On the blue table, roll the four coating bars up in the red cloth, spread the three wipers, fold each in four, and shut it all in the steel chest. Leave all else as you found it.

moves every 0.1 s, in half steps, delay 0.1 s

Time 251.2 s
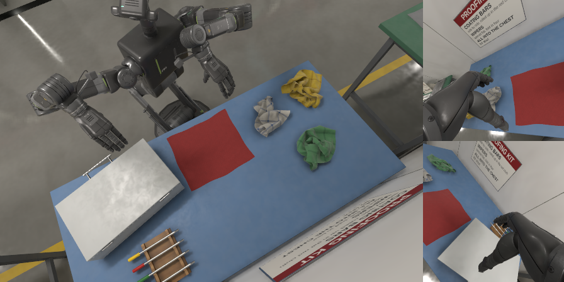C567 R405687338501600500577499436096t515488623i521606624m504606625r487607622l472604602e331688376 L496705395501600499424501565096t515512623i521394624m504394625r487393622l472396602e523686468

R504488498502500501500e498486493 L504490498502500501500e499512483
L503500500e499516486
L503502500e500510494
hold
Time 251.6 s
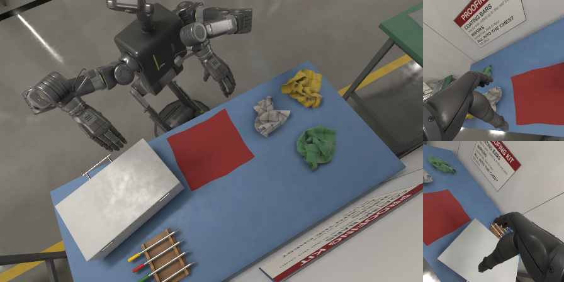C567 R406686338500600501577500436096t515488623i521606624m504606625r487607622l472604602e331686375 L496704394500600500424500565096t515512623i521394624m504394625r487393622l472396602e523689466

hold
hold
B502497496
B508489484
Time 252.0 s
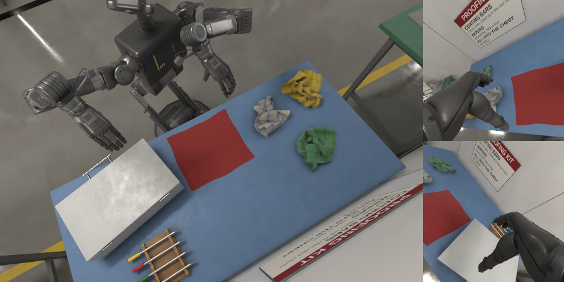C567 R405686338500600500576500435096t515488623i521606624m504606625r487607622l472604602e330686375 L496704394500600500424500565096t515512623i521394624m504394625r487393622l472396602e523688465

B516477467
B524465451
B529457441
B532451433
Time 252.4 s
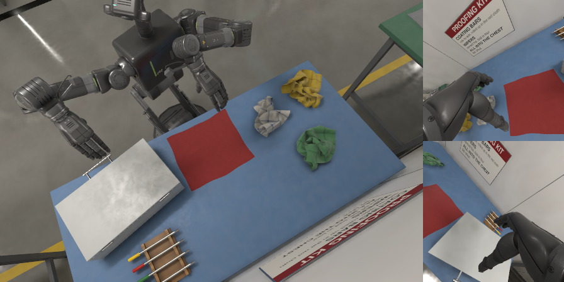C567 R386686325500600500567500426096t515488623i521606624m504606625r487607622l472604602e316686372 L483704369500600500433500574096t515512623i521394624m504394625r487393622l472396602e519688436

B533450432
B531453435
B527459443
B521468455
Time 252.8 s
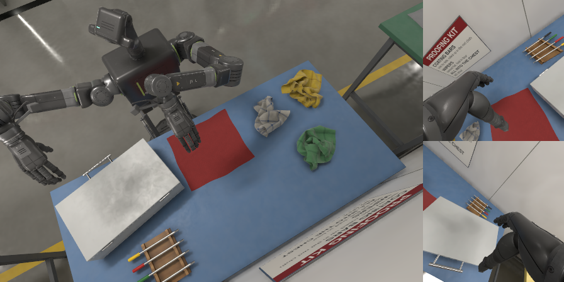C567 R353687309501600501552500414096t515488623i521606624m504606625r487607622l472604602e295686370 L457704333500600501449500586096t515512623i521394624m504394625r487393622l472396602e507688393

B514480471
B506492487
hold
hold
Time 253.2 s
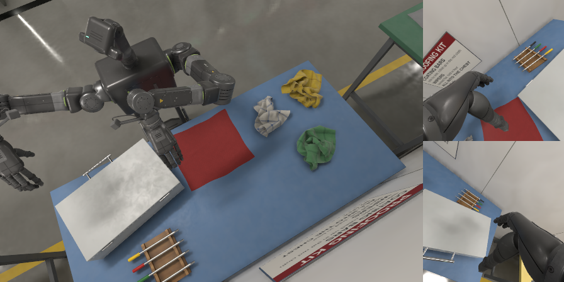C567 R345686307500600500547500412096t515488623i521606624m504606625r487607622l472604602e289685370 L450704326500600500453500588096t515512623i521394624m504394625r487393622l472396602e503688383

hold
hold
hold
hold
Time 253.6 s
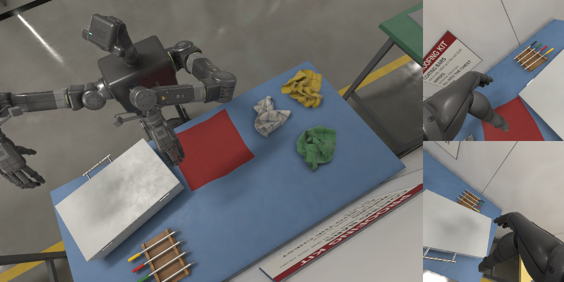C567 R345686307500600500547500412096t515488623i521606624m504606625r487607622l472604602e289686370 L450704326500600500453500588096t515512623i521394624m504394625r487393622l472396602e502688383

hold
hold
hold
hold
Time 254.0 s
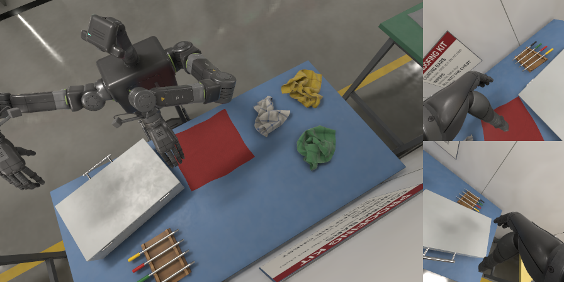C567 R345686308500600500547500412096t515488623i521606624m504606625r487607622l472604602e289686370 L450704326500600500453500588096t515512623i521394624m504394625r487393622l472396602e502688383

B504500500
B515500500
B528500500
B535500500
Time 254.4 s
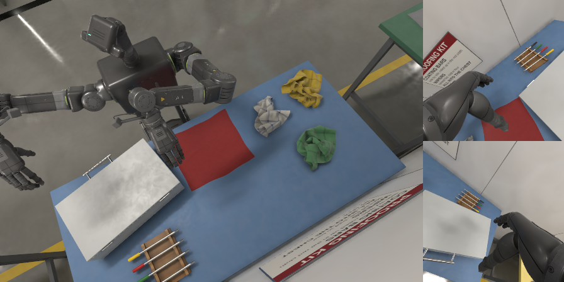C567 R346686304501600500547499412096t515488623i521606624m504606625r487607622l472604602e292686365 L452703323501600499454501589096t515512623i521394624m504394625r487393622l472396602e505688377

B530500500
B516500500
hold
hold
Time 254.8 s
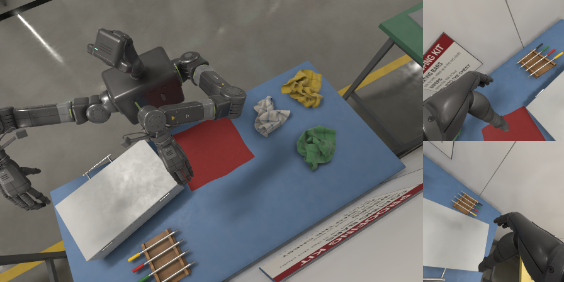C567 R353687293500600501547501412096t515488623i521606624m504606625r487607622l472604602e296687357 L458705311499600501453499588096t515512623i521394624m504394625r487393622l472396602e509688370

hold
hold
hold
hold
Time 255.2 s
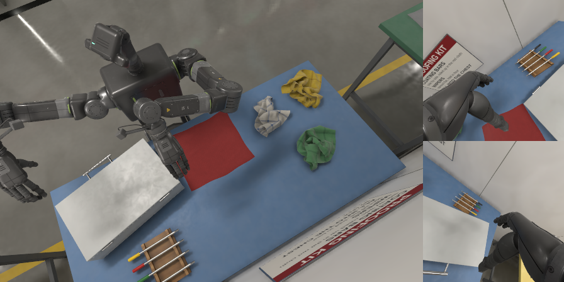C567 R351686296500600500547500412096t515488623i521606624m504606625r487607622l472604602e296686358 L456704315500600500453500589096t515512623i521394624m504394625r487393622l472396602e508688371

hold
hold
hold
hold
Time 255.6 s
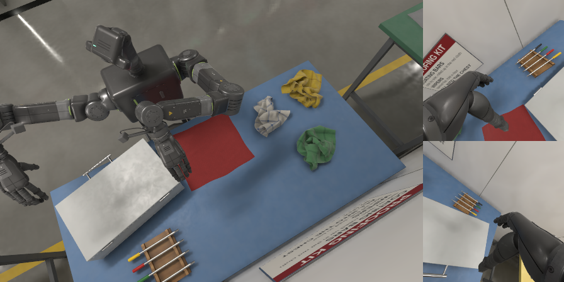C567 R351686295500600500547500412096t515488623i521606624m504606625r487607622l472604602e296686358 L456704314500600500453500588096t515512623i521394624m504394625r487393622l472396602e508688370

L539514526500504500500t500495501i500505501m500505500r500505500l500503502e547496535
L574532548500510500500t500490501i500510501m500511500r500511500l500508504e588490573
L595540564500512500500t500489501i500512501m500512500r500512500l500509504e602482602
L594540565500512500500t500487500i500512500m500512500r500512500l501508504e592486608
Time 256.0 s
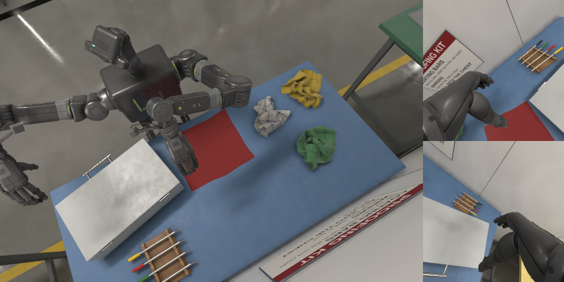C567 R351686295500600500547500412096t515488623i521606624m504606625r487607622l472604602e296686358 L468709322501600500458500591083t515503624i521405626m504404625r488403622l472403606e523687383

L590538564502512501500t500488500i500511500m500512500r500512500l501506503e581510602
L587538562502512501500i500503500m500502500r500506500l500506502e575536597
L588540560502512501500t500498500i500501500m500501500r500501500e570552597
L591542560500512500500t500496500i500502500m500501500r500502500l500503500e562554606
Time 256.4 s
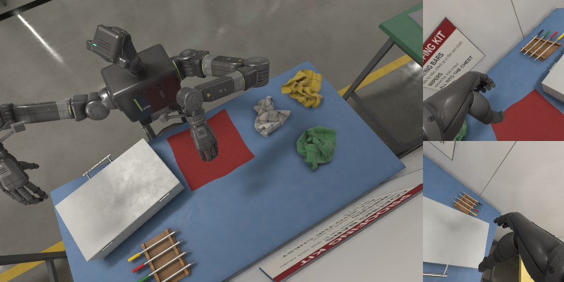C567 R351686295500600500547500412096t515488623i521606624m504606625r487607622l472604602e296686358 L486718335500600500466500594064t515492624i521413626m504411625r488413622l473413610e539692404

L591540560500512500500t500484499i500509500m500506500r500502500l500500499e551554610
L591540563500512500500t500499500i500501500m500502500l499497499e541562612
L591540563500512500500t500504500i500499500m500501500l499497499
L590538561500512500500
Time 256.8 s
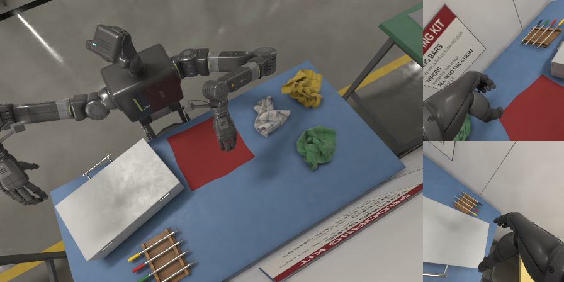C567 R351686296500600500547500412096t515488623i521606624m504606625r487607622l472604602e296686358 L504726347500600499475500597056t515487624i521416626m504415625r488415622l473416611e547704427

L591540560500512500500
L591540560500512500500
L590540561500512500500t500501500
L590540561500512500500
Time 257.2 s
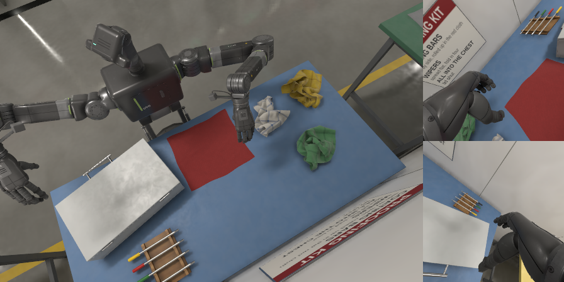C567 R351686296500600500547500412096t515488623i521606624m504606625r487607622l472604602e296686358 L523734360500600499483501599060t515490624i521416626m504415625r488415622l473417611e547712453

L589540559501512498500
L589540559501512498500
L589540559500512500500
L585538555500510500500
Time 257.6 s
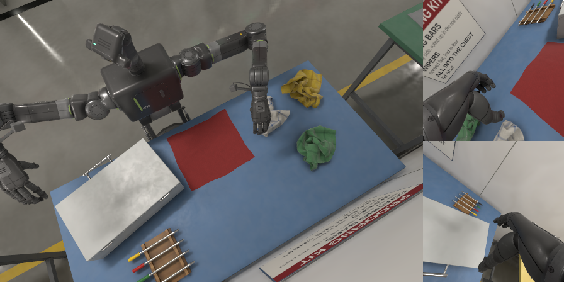C567 R351686296500600500547500412096t515488623i521606624m504606625r487607622l472604602e296686358 L541743372500600499492501600060t515491624i521416626m504415625r488415622l473417611e540714472

L556524536
L521510513
L501500498500502500500
hold
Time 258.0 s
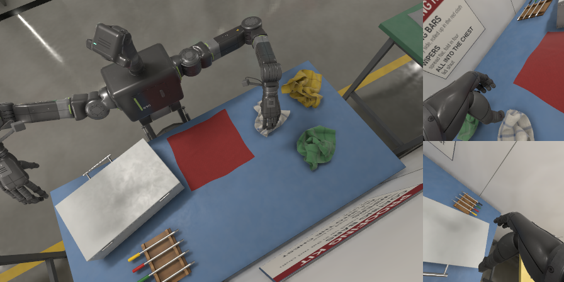C567 R351686296500600500547500412096t515488623i521606624m504606625r487607622l472604602e296686358 L548746377500600499494501600060t515491624i521416626m504415625r488415622l473417611e538713476

hold
L501500498
hold
R500504494501502498500
R495510488501502496500
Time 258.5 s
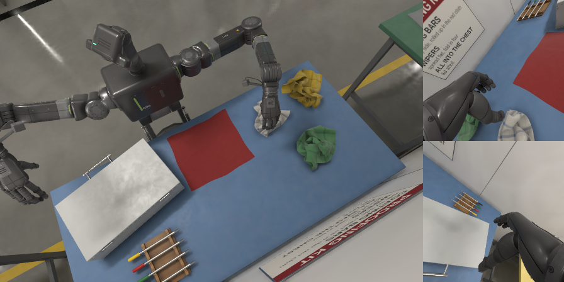C567 R351686296500600500547500412096t515488623i521606624m504606625r487607622l472604602e296687358 L548746377500600499495501600060t515491624i521416626m504415625r488415622l473417611e538713476

R491516479504504493500e497518495
R489524472504506490500e495522493
R488532465505508488500e494530492
R487540460506510487500e493538486
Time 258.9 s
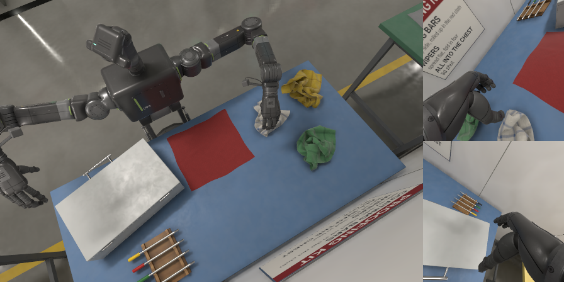C567 R350690292506600502544499410096t515488623i521606624m504606625r487607622l472604602e294692356 L548746377500600499495501600060t515491624i521416626m504415625r488415622l473417611e538714476

R490552454507510485500e496548478
R496558449509510484500e498552472
R506568444510510482500e502554467
R514572441512510484500e506554466
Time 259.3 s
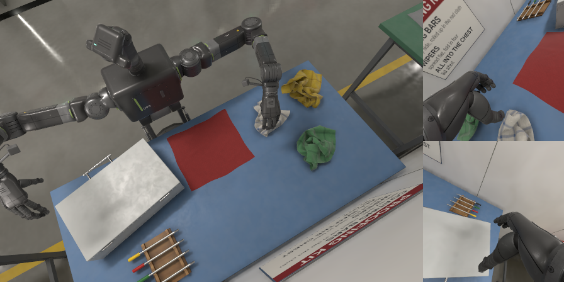C567 R348701283518598507537500407096t515488623i521606624m504606625r487607622l472604602e294702351 L548746377500600499495501600060t515491624i521416626m504415625r488415622l473417611e538714476

R527578438510508485500e510556461
R542582439510504488500e519556453
R557582441509502489500e526554448
R571584442509502492500e533546444 Le500500500
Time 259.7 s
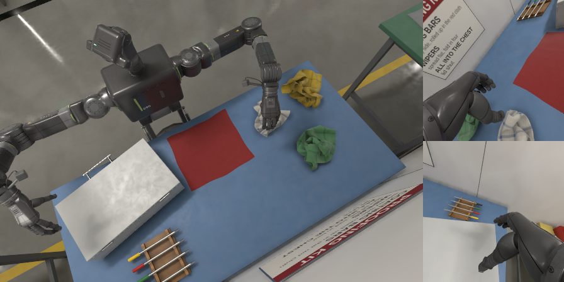C567 R355717271528595514534504406096t515488623i521606624m504606625r487607622l472604602e298713341 L548746377500600499495501600060t515491624i521416626m504415625r488415622l473417611e538714476

R584578446508498494500e540538442 Le500502500
R597570452505496497500e545526439
R606568457504494501500e551522438 Le501504498
R611560464500494506500e559516438
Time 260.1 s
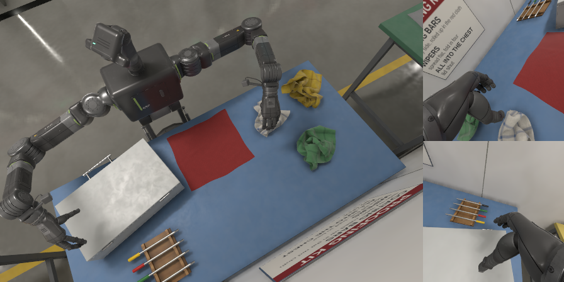C567 R373733261531593520535508407096t515488623i521606624m504606625r487607622l472604602e307720328 L548746377500600499495501600060t515491624i521416626m504415625r488415622l473417611e538715476

R610550471498492509500e561504442
R609546478495490512500e557492449
R604536481492490512500e562484450
R598528484490490512500e562482456
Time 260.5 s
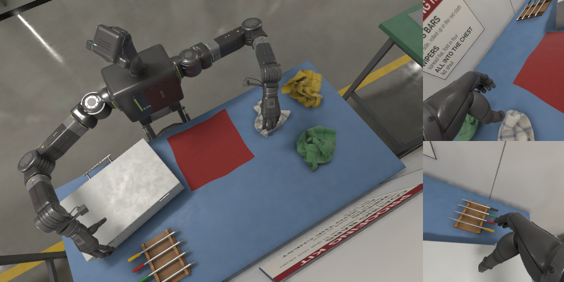C567 R395743255524595520541509409096t515488623i521606624m504606625r487607622l472604602e320719317 L548746377500600500495500600060t515491624i521416626m504415625r488415622l473417611e538715476

R589522489488490514500e560476462
R579516491486490517500e553470469
R567510492484492515500e548468475
R556506493485494514500e544470480
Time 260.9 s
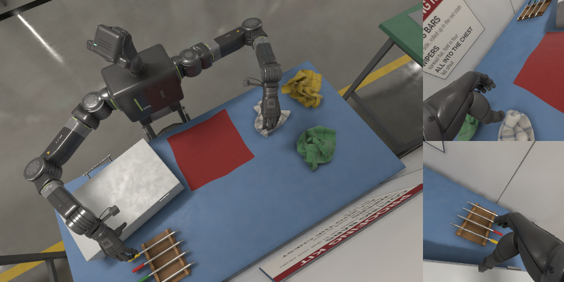C567 R413748252512598513546506412096t515488623i521606624m504606625r487607622l472604602e332714310 L548746377500600500495500600060t515491624i521416626m504415625r488415622l473417611e538714476

R548504494487494512500e541472483
R538502493487494512500e535474488
R529498494488496508500e525476492
R520498496490496505500e518484494
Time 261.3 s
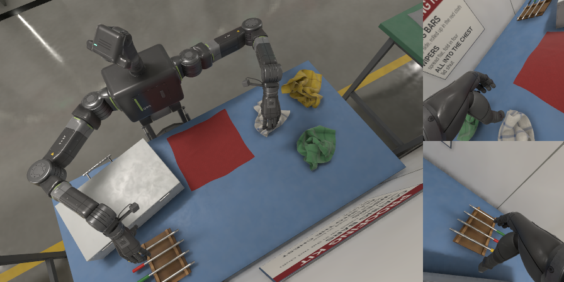C567 R422749250503600504550502413096t515488623i521606624m504606625r487607622l472604602e339708307 L548746377500600500495500600060t515491624i521416626m504415625r488415622l473417611e538714476

R513498498493496505500e514488496
R504498498e511492496
R501496498499500502500
hold
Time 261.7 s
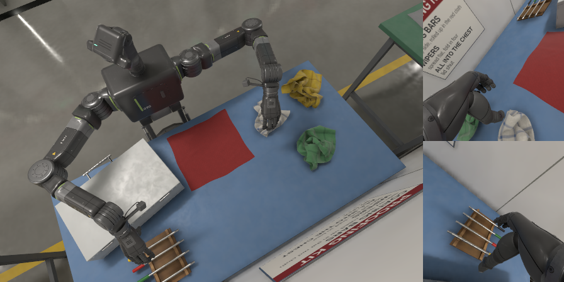C567 R424749249500600500551500414096t515488623i521606624m504606625r487607622l472604602e341706306 L548746377500600499495500600060t515491624i521416626m504415625r488415622l473417611e538715476

hold
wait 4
R496498502
hold
hold
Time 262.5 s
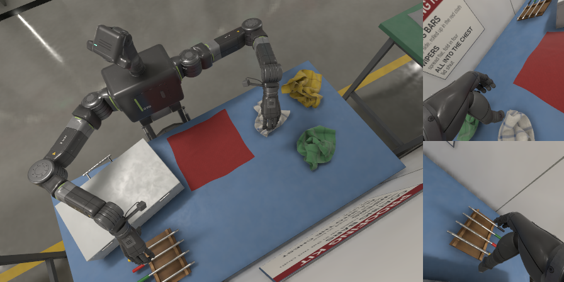C567 R424749249500600500551500414096t515488623i521606624m504606625r487607622l472604602e341706306 L548746377500600500495500600060t515491624i521416626m504415625r488415622l473417611e538715476

R500498500
hold
R500504500t500506501i500494501m500494500r500494500l500496502
R499514502t500511501i500489501m500488500r500488500l500491504
R499522502t500511501i500488501m500488500r500488500
R498522499t500512500i500488500m500488500r500488500
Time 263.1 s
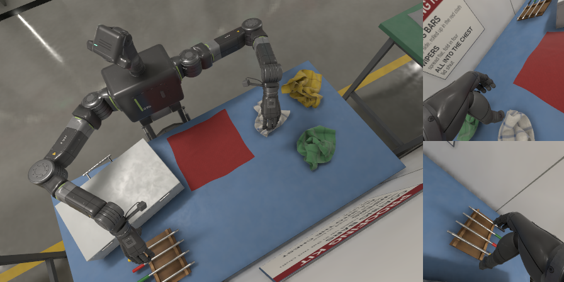C567 R424751249500600500551500414085t515496624i521596626m504597625r488597622l472598605e341707306 L548746377500600500495500600060t515491624i521416626m504415625r488415622l473417611e538715476

R500522497t500512500i500489500m500488500r500488500l501495503
R498522499t500512500i500489500m500488500r500488500l501490503
R500524500t500512500i500489500m500488500r500488500l500485502
R500522500t500511500i500488500m500488500r500488500l500485501
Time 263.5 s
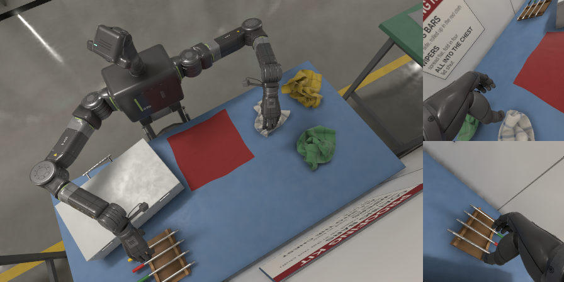C567 R424756249500600500551500414056t515511624i521582626m504582625r488582622l473588609e341709306 L548746377500600500495500600060t515491624i521416626m504415625r488415622l473417611e538715476

R500522500t500510500i500493500m500493500r500495500l500488500
R498522499t500503500i500494500m500495500r500495500l500495500
R498522499t500502500m500497500r500497500l500497500
R498522499m500499500r500497500
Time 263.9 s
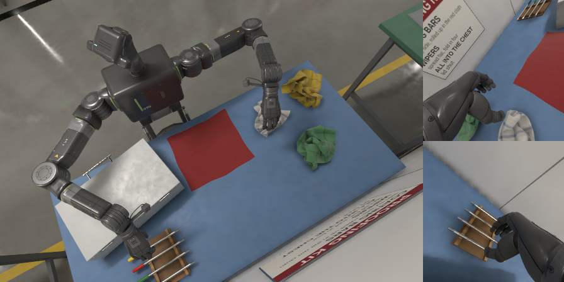C567 R425761249500600500551500414037t515520624i521572626m504572625r488573622l472574609e341711306 L548746377500600500495500600060t515491624i521416626m504415625r488415622l473417611e538715476

R500522500498500499500t500507499i500496499m500498499
R500522500t500502500i500500499m500499500
R498522499t500503500i500499500m500499500
R498524499t500499500i500502500
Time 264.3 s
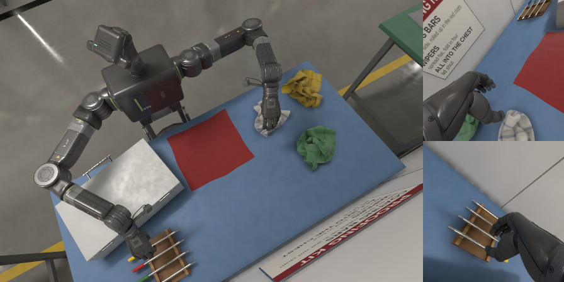C567 R425765249500600500551500414031t515524624i521569625m504570625r488571622l472573609e341714306 L548746377500600500495500600060t515491624i521416626m504415625r488415622l473417611e538715476

R498524499e504502498
R500522500t500499500i500501500
R500520500
R500522500
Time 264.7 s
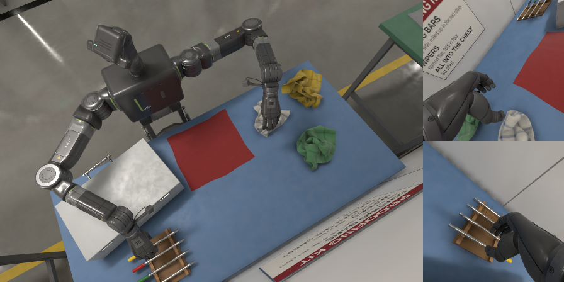C567 R425770248500600500551500414032t515524624i521570625m504570625r488571622l472573609e342715306 L548746377500600499495500600060t515491624i521416626m504415625r488415622l473417611e538715476

R498526499
R498534499
R497538500
R497538500
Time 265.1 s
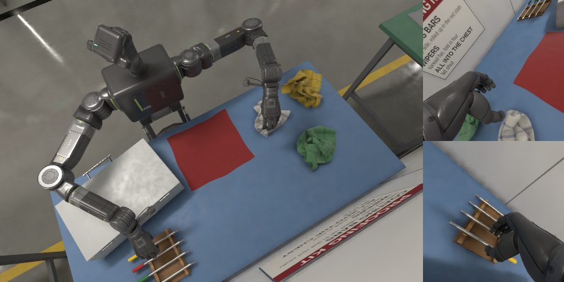C567 R425777248500600500551500414032t515523624i521570625m504570625r488571622l472573609e343718305 L548746377500600500495500600060t515491624i521416626m504415625r488415622l473417611e538715476

R497538500
R499538502
R499528502
hold
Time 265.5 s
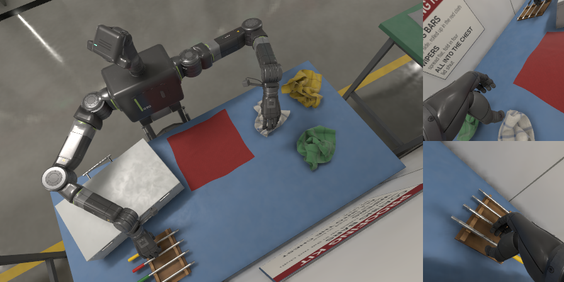C567 R425785248500600500551500414032t515523624i521570625m504570625r488571622l472573609e343721305 L548746377500600500495500600060t515491624i521416626m504415625r488415622l473417611e538715476

R500500500
hold
hold
hold
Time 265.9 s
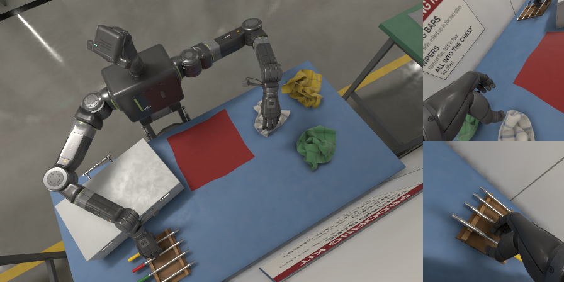C567 R425786248500600500551500414032t515523624i521570625m504570625r488571622l472573609e344721305 L548746377500600500495500600060t515491624i521416626m504415625r488415622l473417611e538715476

Rr500499500
Rt500505500i500496500m500495500r500495500l500495500
Rr500495500
Ri500496500m500495500r500495500l500495500
Rt500504500i500496500m500495500r500495500l500495500
Ri500496500m500495500r500495500l500495500
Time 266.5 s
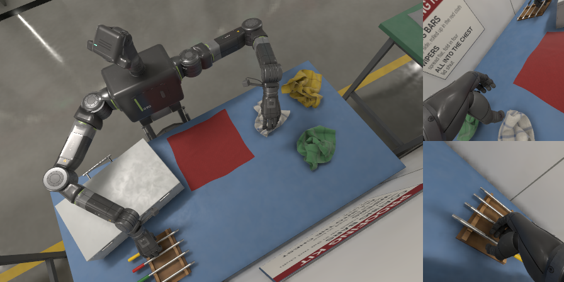C567 R425786248500600500551500414021t515529624i521565625m504564625r488564622l472567609e344721305 L548746377500600500495500600060t515491624i521416626m504415625r488415622l473417611e538715476

Rt500504500i500496500m500495500r500495500l500495500
Rt500504500i500496500m500495500r500495500l500495500
Rt500504500i500496500m500495500r500495500l500495500
Rt500504500i500495500m500495500r500494500l500495500
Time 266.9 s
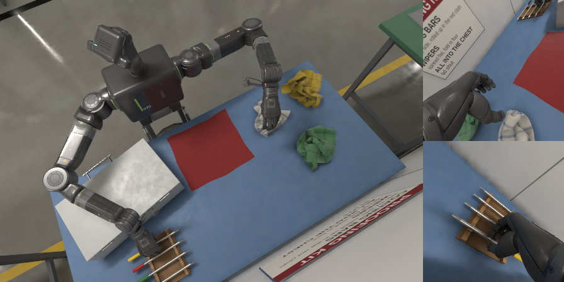C567 R425786248500600500551500414010t515534624i521560625m504558625r488558622l472560609e344721305 L548746377500600500495500600060t515491624i521416626m504415625r488415622l473417611e538715476

Rt500504500i500495500m500495500r500494500l501495500
Rt500499500i500495500m500500499r500495500l501494500
Ri500495500m500501499r500500499
Rt500503499i500499500m500498499r500498499l500496500
